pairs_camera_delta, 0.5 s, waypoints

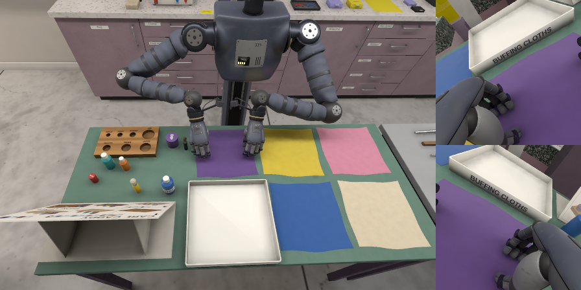R -45 20 989, 16 61 78, 6 78 -62, 31, tips 15 24 124, 21 69 125, 4 71 126, -13 70 122, -28 72 109. L 117 16 1000, -21 62 76, -6 -78 62, 30, tips 14 -24 124, 21 -69 125, 4 -69 125, -13 -69 121, -27 -72 109. Base. Camera 826, 3 -59 -80

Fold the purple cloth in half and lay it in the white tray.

R: position x=+1 y=-3 z=-3 rotation rx=+0.2 ry=-0.1 rz=+0.1 grip=+13 thumb thumb_x=+0 thumb_y=-7 thumb_z=+0 index index_x=+0 index_y=+7 index_z=+0 middle middle_x=+0 middle_y=+5 middle_z=-1 ring ring_x=+0 ring_y=+7 ring_z=+0 little little_x=+0 little_y=+7 little_z=+0 | L: position x=+0 y=-2 z=-3 rotation rx=+0.3 ry=-0.2 rz=+0.1 grip=+15 thumb thumb_x=+1 thumb_y=+8 thumb_z=+0 index index_x=+0 index_y=-8 index_z=+0 middle middle_x=+0 middle_y=-7 middle_z=+0 ring ring_x=+0 ring_y=-7 ring_z=+0 little little_x=+0 little_y=-7 little_z=+0 | base forward=+0 left=+0 turn_left=+0.0
